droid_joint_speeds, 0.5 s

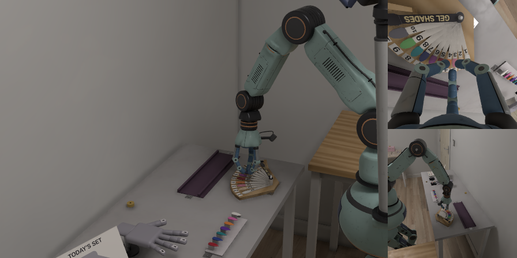R joints 12 33 111 18 34 -124, 422 -58 853, -5 16 -99, -11 98 17, 13, tips 0 -14 147, 13 7 146, -13 7 146. Torso joints 282. Base. Camera -230 1511 1753, 44 -80 -40, -88 -47 -3

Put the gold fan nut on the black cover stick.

[-0.08, 0.16, -0.17, 0.02, 0.09, -0.50, 0.91, 0.000, 0.000, 0.000, 0.000, 0.000, 0.000, 0.000, 0.000, 0.000, 0.000, 0.000, 0.000, 0.000]
